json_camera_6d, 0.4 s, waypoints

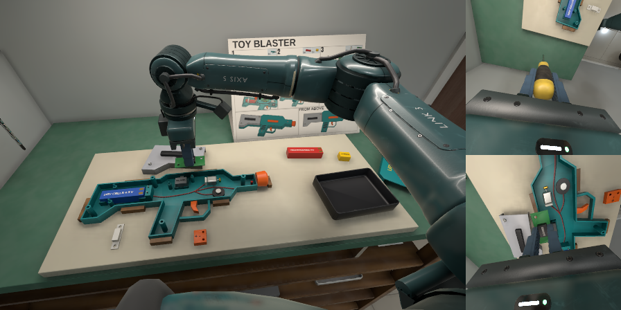R -102 5 521, 0 73 68, 12 68 -73, 17. L -443 -126 366, 0 73 69, 12 68 -72, 29. Base. Head -19 43. Camera 459, 0 -73 -68
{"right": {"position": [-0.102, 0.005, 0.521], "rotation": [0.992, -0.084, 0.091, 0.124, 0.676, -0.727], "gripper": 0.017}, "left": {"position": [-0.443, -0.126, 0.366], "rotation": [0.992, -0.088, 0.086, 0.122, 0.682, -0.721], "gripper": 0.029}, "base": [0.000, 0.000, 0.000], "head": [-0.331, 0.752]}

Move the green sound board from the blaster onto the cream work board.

{"right": {"position": [-0.027, -0.037, 0.574], "rotation": [0.992, -0.084, 0.090, 0.124, 0.675, -0.727], "gripper": 0.000}, "left": {"position": [-0.442, -0.126, 0.366], "rotation": [0.992, -0.087, 0.086, 0.123, 0.681, -0.722], "gripper": 0.000}, "base": [0.000, 0.000, 0.000], "head": [-0.331, 0.752]}
